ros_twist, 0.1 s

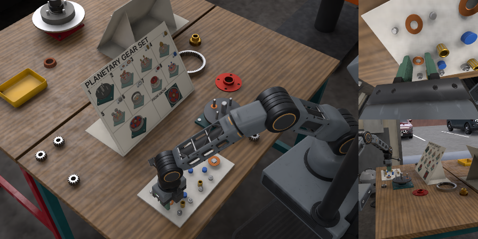R 281 515 20, 0 0 -100, 7 -100 0, 31. Base. Camera -256 920 1189, 50 -42 -76, -63 -77 0

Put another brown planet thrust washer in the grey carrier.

twist: {linear: {x: 0.000, y: 0.000, z: 0.000}, angular: {x: 0.00, y: 0.00, z: 0.00}}
gripper: {position: 0.015}
cmd_vel: {linear: {x: 0.000, y: 0.000}, angular: {z: 0.00}}
